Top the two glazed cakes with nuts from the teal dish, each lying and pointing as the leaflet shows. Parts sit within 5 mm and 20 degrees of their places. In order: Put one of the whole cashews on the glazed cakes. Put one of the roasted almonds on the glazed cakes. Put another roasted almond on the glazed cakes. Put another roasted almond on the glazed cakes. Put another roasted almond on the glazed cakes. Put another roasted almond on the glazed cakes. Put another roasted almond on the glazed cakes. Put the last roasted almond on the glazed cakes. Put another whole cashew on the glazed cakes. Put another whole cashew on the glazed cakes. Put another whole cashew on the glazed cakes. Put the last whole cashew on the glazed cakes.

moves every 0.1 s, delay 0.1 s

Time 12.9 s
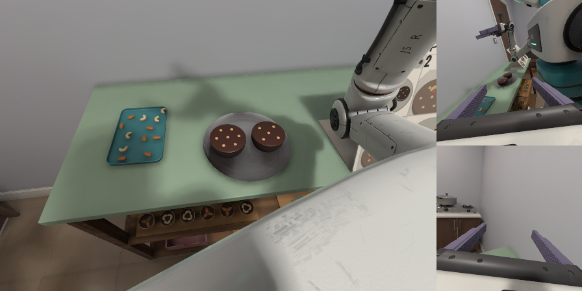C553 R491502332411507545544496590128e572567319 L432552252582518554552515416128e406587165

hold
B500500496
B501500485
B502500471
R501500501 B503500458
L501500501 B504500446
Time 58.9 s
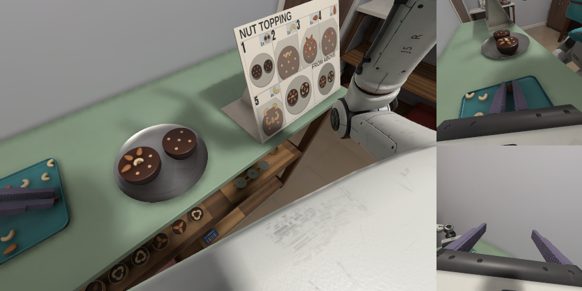C553 R491502332411507545544496590128e573567319 L405605291571560536544500410017e373550195

hold
L500500500500500500497
hold
hold
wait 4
L500492500
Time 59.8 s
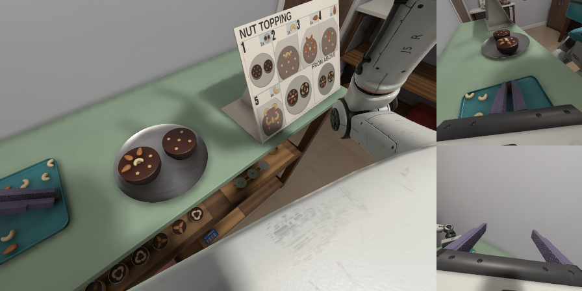C553 R491502332411507545544496590128e572567319 L405605291571560536545500410013e373550195

L501483500
L508473503500499500500
L517468507500498500500
L528472513500498500500
L538480517499498500500
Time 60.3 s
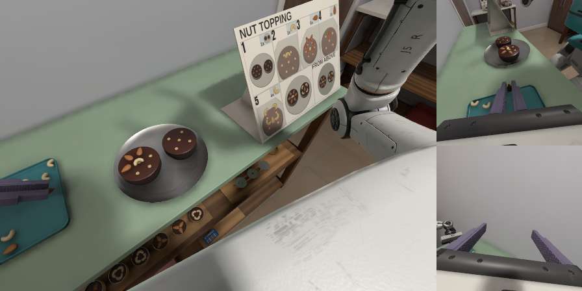C553 R491502332411507545544496590128e573567319 L409594292571560537546500411013e373547194

L544487519499498500500
L546491520500498500500
L544495519501498499500
L541497517501498499500e501501518
L534499514501498499500
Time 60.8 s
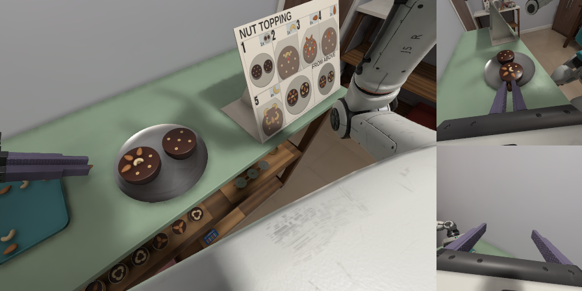C553 R491502332411507545544496589128e572567319 L432587303569561539549500413013e373548202

L527499512501498499500
L520501509
L513503506
L508504503
L504503502
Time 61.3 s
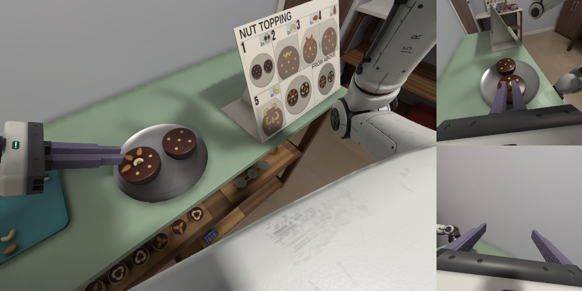C553 R491502332411507545544496589128e573567319 L446587308569560541551500414013e374549210

L502502501
hold
L500501500
hold
hold
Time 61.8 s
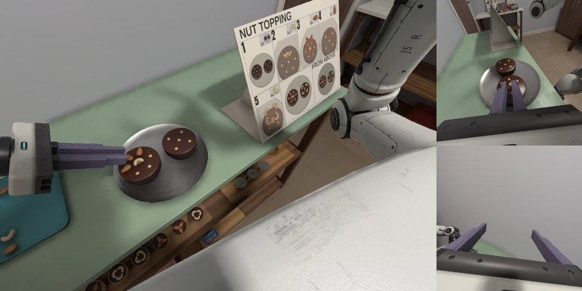C553 R491502332411507545544496590128e573567319 L447588309569560541551500414013e374550211

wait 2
L505501502
L510502505
L513502508
L514502509
L514503509
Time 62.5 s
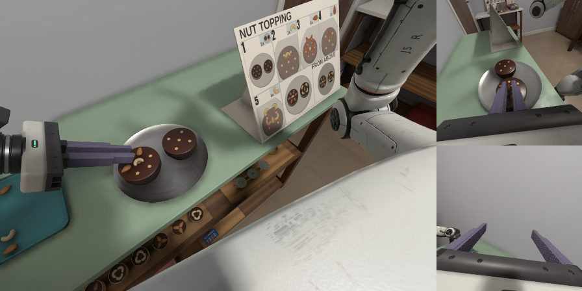C553 R491502332411507545544497590128e572567319 L451589311569560541551500414013e375550214

L514504509
L513504508
L510505506
L506508503
L502511501
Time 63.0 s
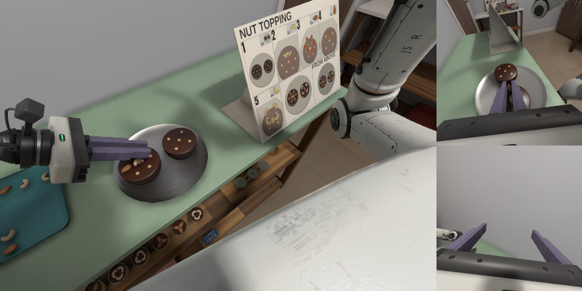C553 R491502332411507545544496589128e572567319 L458591315569560541551500414013e378552221

L500510500
L500507500
L500504500
L500502500500500500504
hold
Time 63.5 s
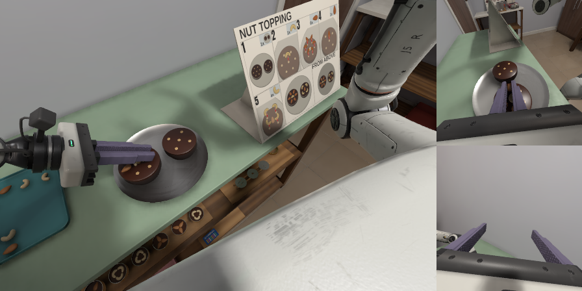C553 R491502332411507545544496590128e573567319 L459595316569559541551500414013e378554221

hold
hold
hold
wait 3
L499492500
L496483499
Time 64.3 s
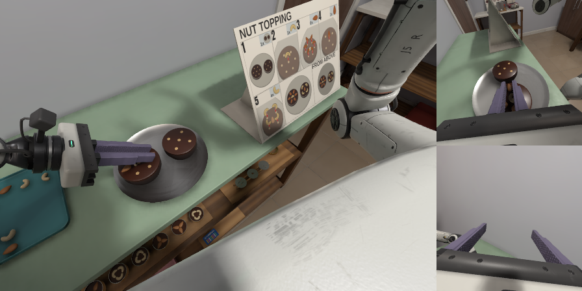C553 R491502332411507545544496590128e572567319 L459595316569559541551500414017e378554221

L483478494
L468479489499500501517
L457485485499500502500
L452492483499500502500
L450496483498500503500
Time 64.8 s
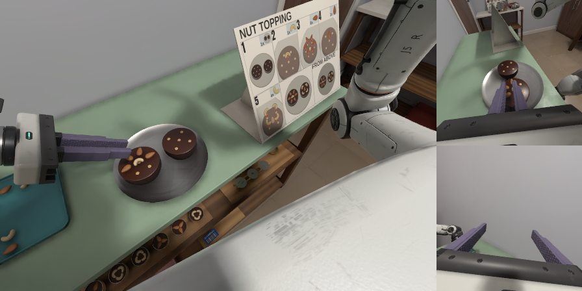C553 R491502332411507545544496590128e572567319 L446586312568561541552500414021e375549213

L449499483498500503500e495488477
L450501482498500502500
L450501482498500502500
L449502483
L449503483499499501500
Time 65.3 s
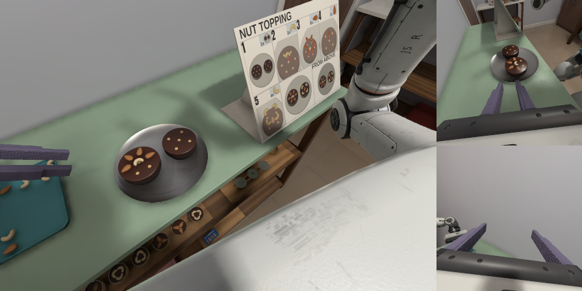C553 R491502332411507545544496590128e573567319 L418585302565565539552500415034e372544200

L450505483
L451506483
L452508484
L455511484
L463513487
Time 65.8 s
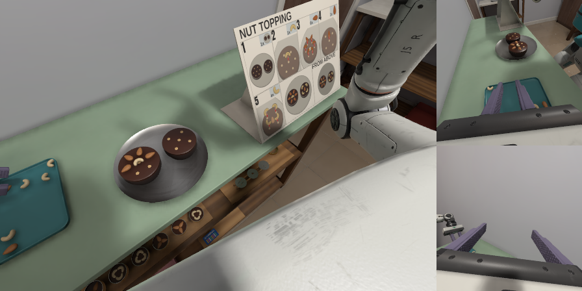C553 R491502332411507545544496590128e573567319 L389588292564566540553500415034e372543195

L471515491
L481515494
L489514496
L494511498
L497507500
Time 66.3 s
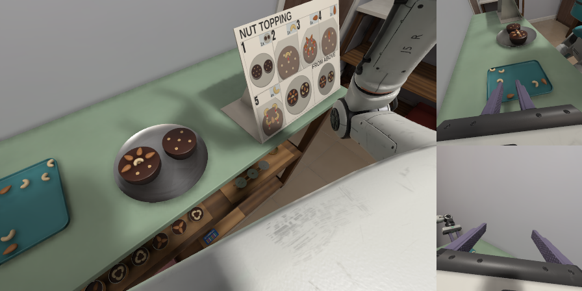C553 R491502332411507545544496590128e573567319 L375595287564566540553500415034e373546197

L499504500
hold
hold
hold
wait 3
L500506500
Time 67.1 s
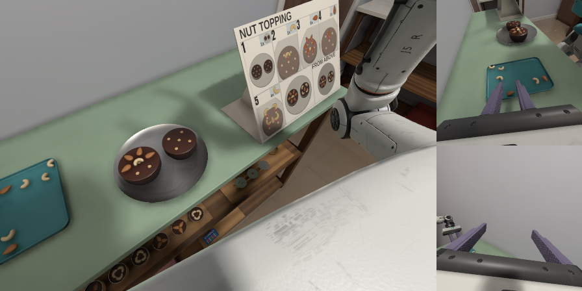C553 R491502332411507545544496590128e573567319 L374597286564566539553500415034e373546198

L500512500
L500515500500501500500
L500514500
L500510500
L500506500
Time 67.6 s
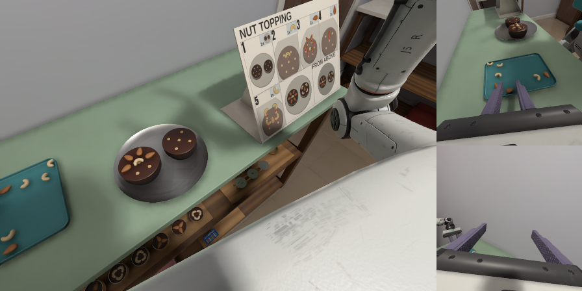C553 R491502332411507545544496590128e573567319 L374603286564566539552500415034e373548199

L500503500
hold
hold
L500500500500500500497
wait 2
L501500500500500500496
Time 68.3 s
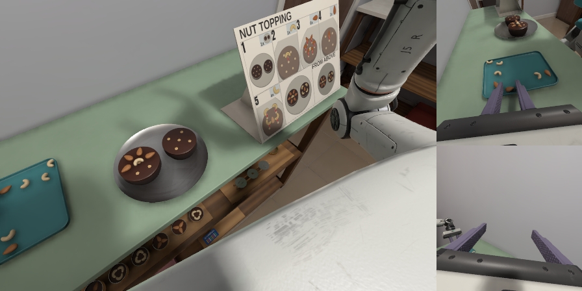C553 R491502332411507545544496590128e573567319 L374605287564566539552500415034e373549199

L501500500500500500497
hold
L499500500500500500497
Le499496501
L500500500500500500497
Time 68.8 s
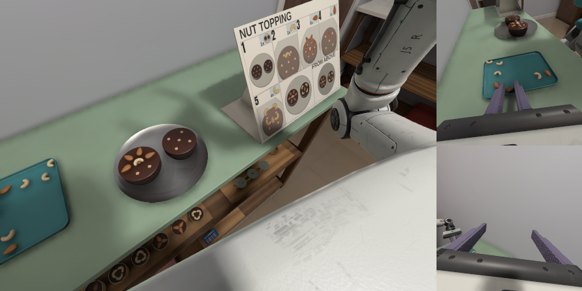C553 R491502332411507545544496590128e573567319 L374605287564566539552500415025e373549199

hold
hold
hold
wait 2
L500492500
L502483500
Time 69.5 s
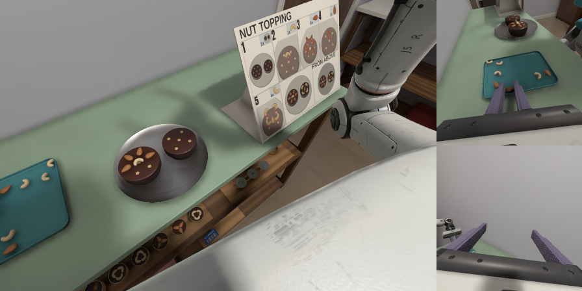C553 R491502332411507545544496590128e573567319 L374604286564566539552500415024e373548199

L509473502500503501500
L519467505500507501500
L532470508500509500500
L542478510499511500500
L547485511499512501500
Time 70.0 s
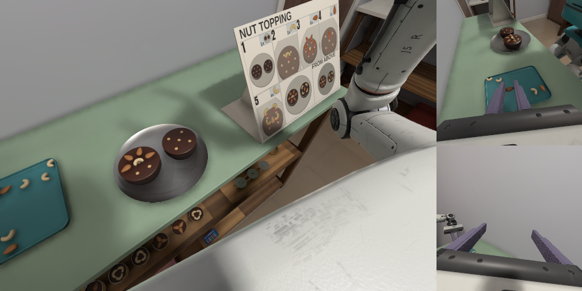C553 R491502332411507545544496590128e572567319 L385590289567567532543500410024e372544199

L549490512500511501500
L549494512500511500500
L549495512500511500500
L550497512500511499500e504501524
L550498511500511499500
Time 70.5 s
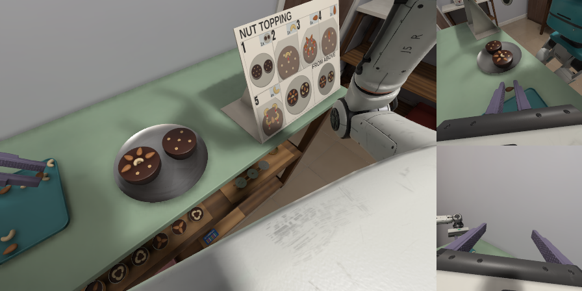C553 R491502332411507545544496589128e573567319 L413585296571568516522500402024e373545209

L547500511500511499500
L544501511500510499500
L537502509500508499500
L529503507501506499500
L521504505501504499500
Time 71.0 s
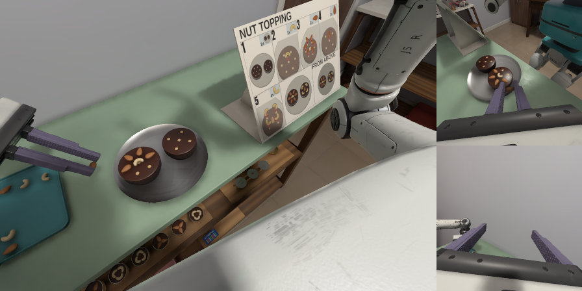C553 R491502332411507545545497589128e572567319 L437586302574567502503500400024e378547225

L515505503
L509505502
L504504501
L501503501
hold
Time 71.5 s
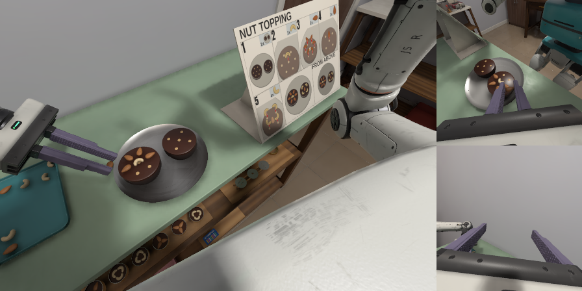C553 R491502332411507545544496590128e573567319 L443588303574567501501500400024e380549229

L500500500
hold
hold
L500500500
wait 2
L507501500
L515503500
L520504500
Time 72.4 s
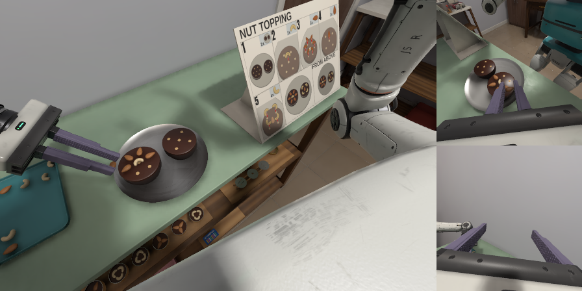C553 R491502332411507545544496590128e573567319 L445588303575567501501500400024e380550229

L521505500
L519506500
L516506500
L509508500
L503511500
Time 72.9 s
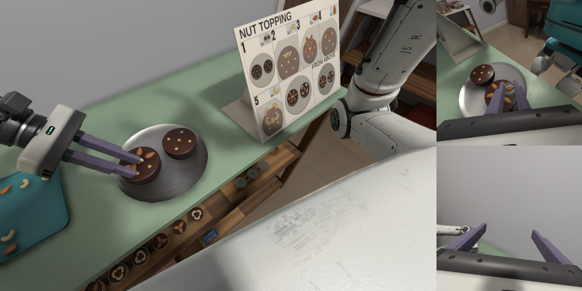C553 R491502332411507545544496590128e572567319 L454591303574567501501500400024e381552231

L501510500
L500507500
hold
L500501501500500501505
L500501501
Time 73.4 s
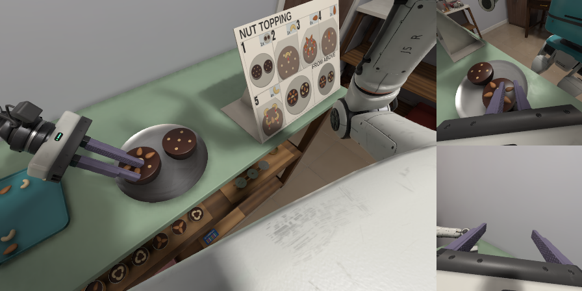C553 R491502332411507545544496590128e573567319 L455595303575567501501500400024e382554231

L500501500500500500500
hold
hold
hold
L500492500500500500497
L497484500500499500496
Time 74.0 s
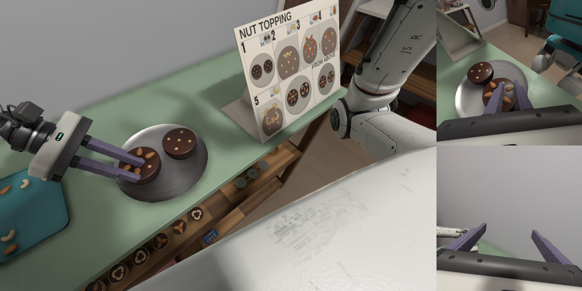C553 R491502332411507545544496590128e573567319 L455596303574567501501500400029e382554231

L485479499500495500500
L471479498500491499500e486487476
L459484497500486499500
L453491497500482499500
L449496497500481499500
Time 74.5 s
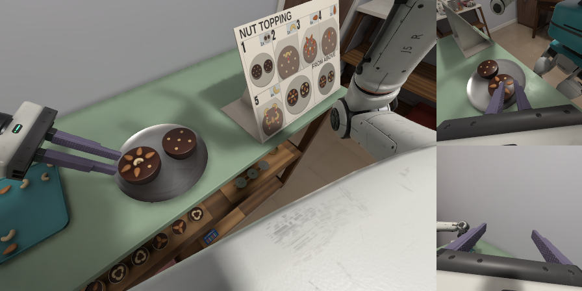C553 R491501332411507545544496590128e572567319 L446586303574567509511500401025e377548222

L449499497500481499497
L449500497500481499497
L449501497501481498500
L448502497501481498500
L448503497501481498500
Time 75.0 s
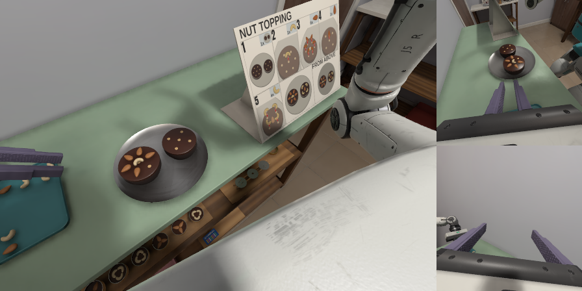C553 R491501332411507544544496590128e572567319 L415585301566565538550500413025e372545200

L448505497502480498500
L449506496503480498500
L451508496503481498500
L455511497502483498500
L464513498501486499500
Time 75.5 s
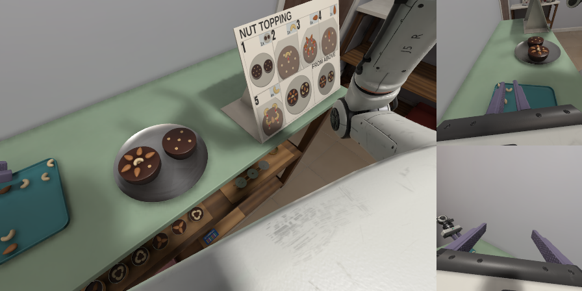C553 R491501332411507544544496590128e572567319 L386588298550560563578500438022e373542184

L473514498501490500500
L483514499501494500500
L490513499501497500500
L495510500500498500500
L498506500
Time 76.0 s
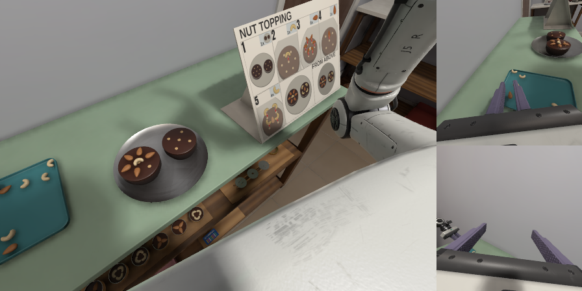C553 R491501332411507545544496590128e573567319 L372595297539558572588500452022e374542181

L500503500
hold
hold
hold
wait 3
L500506500500501500500
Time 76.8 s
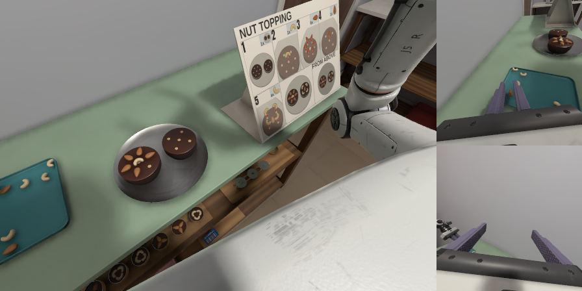C553 R491501332411507545544496590128e572567319 L372597297538558572588500453022e374543181

L500512500e499502505
L500515500e499502505
L499513500
L500511500
L500507500
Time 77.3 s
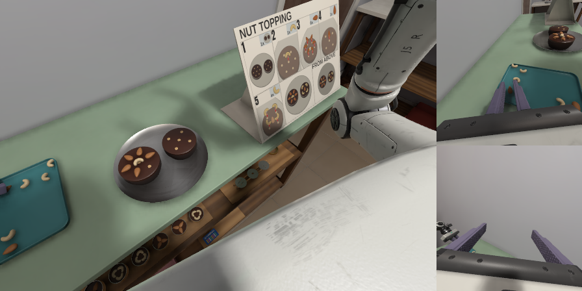C553 R491502332411507545544496590128e573567319 L372603297539558571588500452022e374544183

L500503500
hold
L500500500500500500497
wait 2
L500500500500500500496
L500500500500500500497
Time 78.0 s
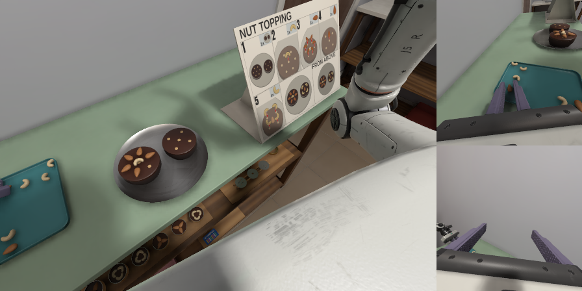C553 R491502332411507545544496590128e572567319 L372604298539558571588500452019e374545183

hold
L500500500500500500497
hold
L500500500500500500497
hold
hold
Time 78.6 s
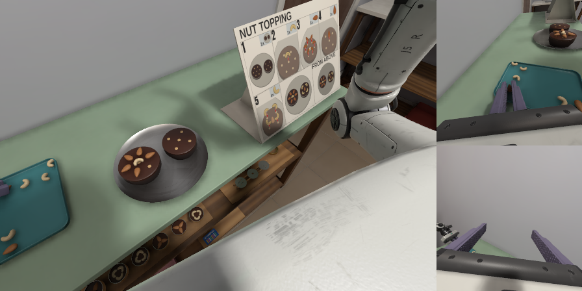C553 R491502332411507545544496590128e572567319 L372604298539558571588500452013e374545183

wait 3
L500491500500501500500
L502481500500502500500
L512472502500509500500
L524467505499517500500
L536471508499522501500
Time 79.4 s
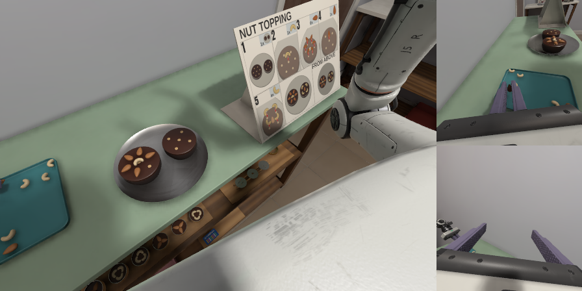C553 R491502332411507545544496590128e572567319 L376595298546558567582500443013e374543184

L547479509499526501500
L552486509499528501500
L552491510499528502500
L552494510499528501500e505502551
L553496510499528501500
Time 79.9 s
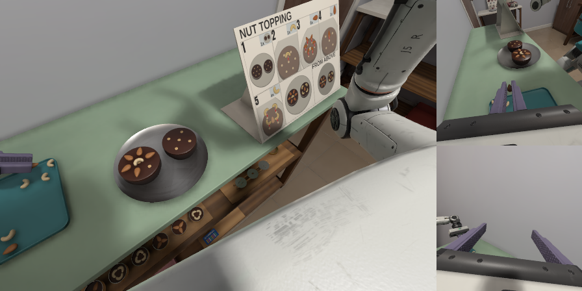C553 R491502332411507545545496589128e573567319 L402586303571561535544500410013e373547204

L553497510500527500500
L552499509500527499500
L551500509500527499500
L549501509500525500500
L541502508500521500500
